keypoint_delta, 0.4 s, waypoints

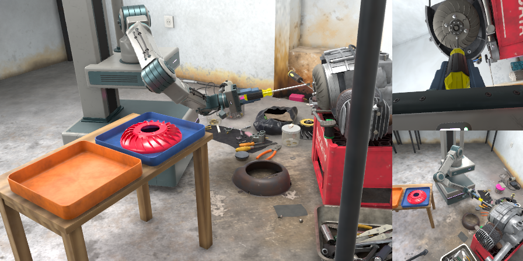R 211 580 1590, 98 -19 -11, 21 95 23, 31. Base. Camera 952, -2 42 91, 100 6 0

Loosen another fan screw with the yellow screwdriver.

R503500500502508501498489497 B500500500
